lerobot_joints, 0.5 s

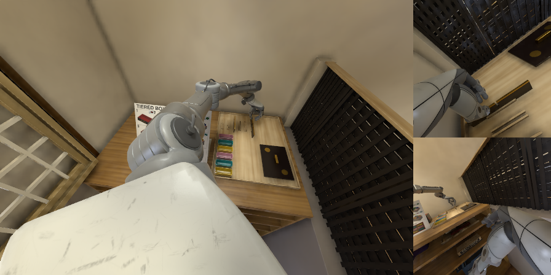R joints -60 5 10 138 91 -68 -27, 139 -165 56, 0 85 -52, 99 8 14, 104, tips 9 -10 133, 25 112 135, 6 113 135, -11 113 131. L joints 45 61 -46 49 108 -53 -55, 694 586 76, 0 0 -100, -83 56 0, 14, tips 16 -35 134, 26 -66 135, 7 -66 135, -11 -44 72. Torso joints 848. Base. Head 64 48. Camera 86 73 694, 29 60 -75, 90 -43 0
{"right_j1.pos": -59.6, "right_j2.pos": 5.0, "right_j3.pos": 9.6, "right_j4.pos": 137.8, "right_j5.pos": 91.1, "right_j6.pos": -68.2, "right_j7.pos": -27.4, "right_grip.pos": 100, "right_thumb_x.pos": 8.8, "right_thumb_y.pos": -10.0, "right_thumb_z.pos": 133.1, "right_index_x.pos": 24.9, "right_index_y.pos": 112.3, "right_index_z.pos": 134.9, "right_middle_x.pos": 6.5, "right_middle_y.pos": 112.7, "right_middle_z.pos": 135.3, "right_ring_x.pos": -11.4, "right_ring_y.pos": 113.1, "right_ring_z.pos": 131.3, "left_j1.pos": 45.4, "left_j2.pos": 60.8, "left_j3.pos": -45.6, "left_j4.pos": 48.5, "left_j5.pos": 107.7, "left_j6.pos": -53.4, "left_j7.pos": -54.6, "left_grip.pos": 13, "left_thumb_x.pos": 16.1, "left_thumb_y.pos": -35.5, "left_thumb_z.pos": 134.3, "left_index_x.pos": 25.6, "left_index_y.pos": -65.5, "left_index_z.pos": 135.4, "left_middle_x.pos": 7.2, "left_middle_y.pos": -65.8, "left_middle_z.pos": 135.3, "left_ring_x.pos": -10.6, "left_ring_y.pos": -43.6, "left_ring_z.pos": 71.6, "t1.pos": 847.6, "forward.pos": 0.0, "left.pos": 0.0, "turn_left.pos": 0.0, "pan.pos": 64.3, "tilt.pos": 48.4}

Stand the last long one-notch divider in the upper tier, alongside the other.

{"right_j1.pos": -59.6, "right_j2.pos": 5.0, "right_j3.pos": 9.6, "right_j4.pos": 137.8, "right_j5.pos": 91.1, "right_j6.pos": -68.2, "right_j7.pos": -27.4, "right_grip.pos": 100, "right_thumb_x.pos": 8.8, "right_thumb_y.pos": -9.9, "right_thumb_z.pos": 133.1, "right_index_x.pos": 24.9, "right_index_y.pos": 112.2, "right_index_z.pos": 134.9, "right_middle_x.pos": 6.5, "right_middle_y.pos": 112.7, "right_middle_z.pos": 135.4, "right_ring_x.pos": -11.4, "right_ring_y.pos": 113.0, "right_ring_z.pos": 131.4, "left_j1.pos": 45.3, "left_j2.pos": 56.1, "left_j3.pos": -43.7, "left_j4.pos": 40.7, "left_j5.pos": 107.6, "left_j6.pos": -53.8, "left_j7.pos": -60.6, "left_grip.pos": 13, "left_thumb_x.pos": 15.9, "left_thumb_y.pos": -35.4, "left_thumb_z.pos": 134.3, "left_index_x.pos": 25.6, "left_index_y.pos": -65.4, "left_index_z.pos": 135.2, "left_middle_x.pos": 7.2, "left_middle_y.pos": -65.8, "left_middle_z.pos": 135.4, "left_ring_x.pos": -10.7, "left_ring_y.pos": -43.9, "left_ring_z.pos": 71.4, "t1.pos": 847.7, "forward.pos": 0.0, "left.pos": 0.0, "turn_left.pos": 0.0, "pan.pos": 64.2, "tilt.pos": 48.3}
